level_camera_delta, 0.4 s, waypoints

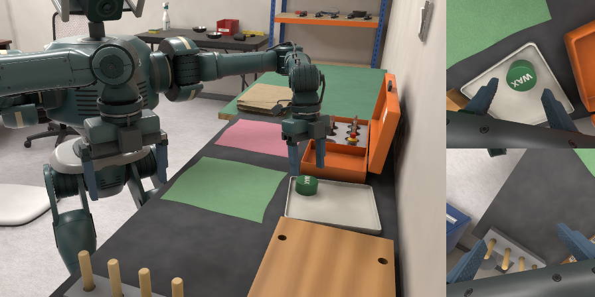R -159 333 575, 0 100 0, 86 0 50, 110. L 207 424 819, 10 98 -17, 87 0 49, 68. Base. Camera 494, 0 42 91, 100 -1 0

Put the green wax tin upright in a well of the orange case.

R500500500 L501535500500500500499 B500500500
